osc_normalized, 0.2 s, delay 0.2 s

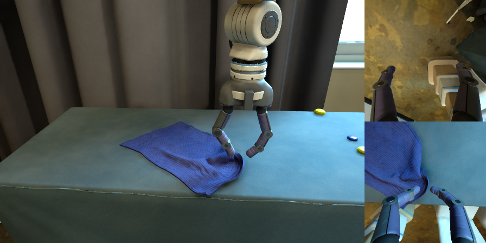R 145 -613 46, 0 0 -100, -71 -71 0, 21, tips 0 -19 146, 0 19 147. L 559 279 223, 0 0 -100, 0 -100 0, 126, tips 0 75 146, 0 -74 147. Camera -123 -257 320, 71 -56 -44, -63 -78 -3

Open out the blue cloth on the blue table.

[-0.001, 0.001, -0.047, 0.000, 0.000, 0.000, 0.66, 0.000, 0.000, 0.000, 0.000, 0.000, 0.000, 0.000, 0.000, 0.000, 0.000, 0.000, 0.000, -1.00, 0.000, 0.000, 0.000, 0.000, 0.000, 0.000]
